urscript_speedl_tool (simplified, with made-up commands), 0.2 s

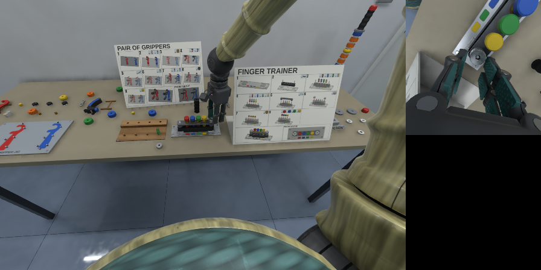R 56 435 534, -1 100 1, -42 -1 91, 31. Base. Head -17 46. Camera 513, 0 72 70, 100 0 0

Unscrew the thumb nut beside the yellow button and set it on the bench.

speedl(in_tool([0.013, -0.042, -0.002, 0.00, -0.01, 2.23]), a=5)
rq_move(185)
set_base([0.000, 0.000, 0.00])
set_head([0.00, 0.00])
